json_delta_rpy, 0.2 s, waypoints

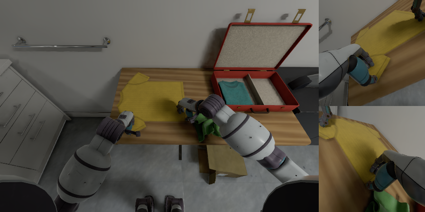R 520 -148 23, -1 0 -100, 87 50 -1, 37, tips 21 29 154, 30 87 155, 6 87 154. L 435 165 25, -1 0 -100, -100 0 1, 37, tips 21 -29 153, 30 -86 155, 6 -87 154. Base. Head 0 56. Camera 111 0 727, 56 0 -83, 0 -100 0

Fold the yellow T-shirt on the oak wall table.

{"right": {"position": {"x": 0.0, "y": 0.0, "z": -2.9}, "thumb": {"thumb_x": -0.2, "thumb_y": 0.1, "thumb_z": 0.0}, "index": {"index_x": 0.0, "index_y": 0.2, "index_z": 0.0}, "middle": {"middle_x": 0.0, "middle_y": -0.4, "middle_z": -0.2}}, "left": {"position": {"x": 0.0, "y": -0.1, "z": -2.5}, "thumb": {"thumb_x": 0.2, "thumb_y": 0.0, "thumb_z": 0.0}, "index": {"index_x": 0.0, "index_y": 0.1, "index_z": 0.1}, "middle": {"middle_x": -0.3, "middle_y": 0.4, "middle_z": 0.1}}, "base": {"forward": 0.0, "left": -0.2, "turn_left": 0.0}}
